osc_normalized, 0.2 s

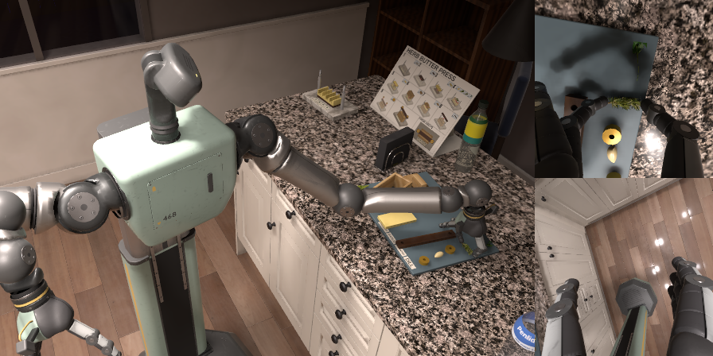R 380 -385 340, 43 8 -90, -38 -89 -26, 126, tips 0 -75 145, 23 74 147, 0 74 147, -23 74 147. L 498 752 32, 5 18 -98, 97 -25 1, 46, tips 0 33 145, 23 -101 130, 0 -30 147, -23 -101 130. Base. Camera 978 -415 1187, -61 48 -63, 61 80 1

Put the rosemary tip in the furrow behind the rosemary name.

[0.000, 0.000, 0.000, 0.000, 0.000, 0.000, -1.00, 0.000, 0.000, 0.000, 0.000, 0.000, 0.000, 0.000, 0.000, 0.000, 0.000, 0.000, 0.000, -0.002, 0.000, 0.006, 0.000, 0.000, 0.000, 0.52, 0.000, -0.009, 0.006, 0.000, 0.000, 0.000, 0.000, 0.000, 0.000, 0.000, 0.008, 0.002, 0.000, 0.000, 0.000]
